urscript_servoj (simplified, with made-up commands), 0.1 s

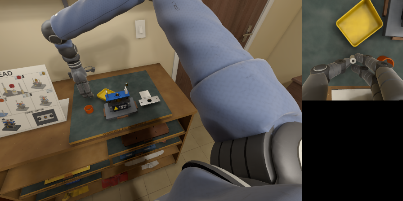R joints 114 18 -125 90 -66 26 -5, 826 -83 60, -8 -2 -100, -96 27 7, 3, tips 0 -15 176, 15 14 179, -15 7 177. Torso joints 629. Base. Camera 125 -51 587, 58 -41 -70, -57 -82 0
servoj([1.9920, 0.3146, -2.1790, 1.5666, -1.1479, 0.4621, -0.0918])
rq_move(250)
set_thumb([0.000, -0.015, 0.176])
set_index([0.015, 0.014, 0.179])
set_middle([-0.015, 0.007, 0.177])
set_torso([0.629])
set_base([0.000, 0.000, 0.0000])

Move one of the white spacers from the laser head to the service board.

servoj([1.9893, 0.3176, -2.1802, 1.5690, -1.1389, 0.4597, -0.0892])
rq_move(255)
set_thumb([0.000, -0.013, 0.175])
set_index([0.015, 0.008, 0.177])
set_middle([-0.015, 0.008, 0.177])
set_base([0.000, 0.000, 0.0006])
